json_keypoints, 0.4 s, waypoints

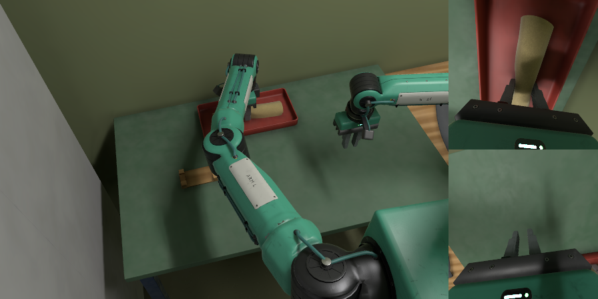R 553 -4 103, -1 1 -100, -5 100 1, 19. L 804 260 22, 0 0 -100, 100 6 0, 34. Base. Camera -129 402 1050, 61 -3 -79, -14 -99 -7
{"right": {"points": [553.5, -4.9, 222.6, 553.7, -23.3, 102.5, 551.7, 15.3, 102.8]}, "left": {"points": [803.5, 260.9, 142.5, 830.6, 262.1, 22.5, 776.7, 258.8, 22.5]}, "base": [0.0, 0.0, 0.000]}

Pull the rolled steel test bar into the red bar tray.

{"right": {"points": [553.1, -5.3, 222.9, 553.3, -23.6, 102.8, 551.3, 15.0, 103.1]}, "left": {"points": [803.6, 262.1, 137.6, 836.7, 262.7, 17.7, 770.8, 259.0, 17.6]}, "base": [0.3, 0.2, 0.001]}
